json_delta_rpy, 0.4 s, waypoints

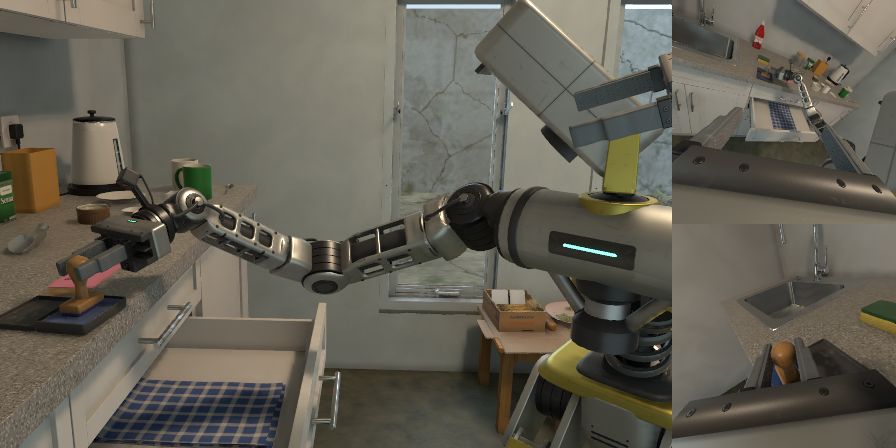R 624 -467 368, 94 26 -22, 27 -96 0, 29. L 297 66 585, 34 -88 -32, -87 -42 24, 110. Camera 896 352 613, -66 -72 -22, -74 67 1

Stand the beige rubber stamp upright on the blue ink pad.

{"right": {"position": {"x": -0.1, "y": 0.1, "z": -1.6}, "rotation": {"roll": 0.1, "pitch": 0.3, "yaw": 0.3}, "grip": 0.59}, "left": {"position": {"x": 0.4, "y": -0.1, "z": -0.1}}}
